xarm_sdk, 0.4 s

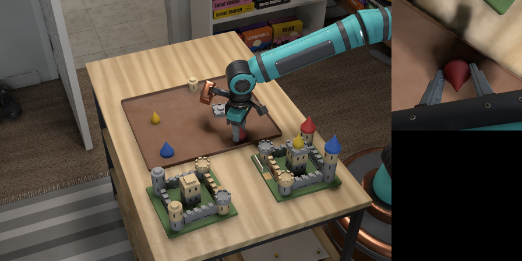R 652 -124 20, 0 0 -100, 64 76 0, 45. Camera 1100 1084 1165, -18 -73 -66, -96 27 -4
arm.set_servo_cartesian([652.1, -123.9, 19.6, 180.0, 0.0, 139.9])
arm.set_gripper_position(347)

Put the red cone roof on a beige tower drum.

arm.set_servo_cartesian([656.6, -120.0, 50.5, 180.0, 0.0, 139.9])
arm.set_gripper_position(262)
